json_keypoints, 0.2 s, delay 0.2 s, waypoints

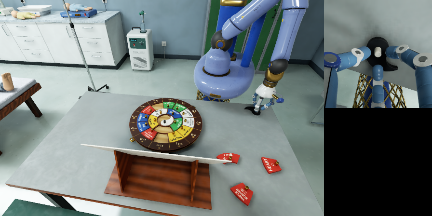R 160 271 42, 0 -1 -100, 17 -99 1, 27, tips 0 -21 146, 19 11 147, -19 11 146. Base. Camera 1010 92 659, -68 -33 -65, -41 91 -3
{"arm": {"points": [160.1, 271.4, 162.2, 155.7, 293.9, 42.1, 163.8, 247.5, 42.3], "thumb": [0.0, -21.3, 146.1], "index": [18.7, 10.9, 146.8], "middle": [-18.8, 10.7, 146.3]}, "base": [0.0, 0.0, 0.000]}

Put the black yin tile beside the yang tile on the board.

{"arm": {"points": [162.2, 273.0, 148.2, 158.8, 287.4, 28.0, 164.4, 255.7, 28.4], "thumb": [0.0, -14.1, 146.3], "index": [10.5, 6.2, 146.3], "middle": [-12.4, 6.9, 146.5]}, "base": [-0.1, 0.3, 0.000]}
